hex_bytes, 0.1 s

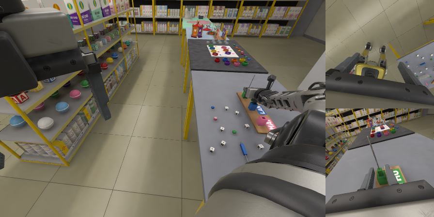R 492 428 672, 10 34 94, 99 0 -11, 31. L -133 133 114, 0 100 0, 78 0 63, 110. Base. Camera 502, 0 65 76, 100 0 0

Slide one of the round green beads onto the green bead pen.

80C7F97C480E7F27FAB88800800800800800800000800800800
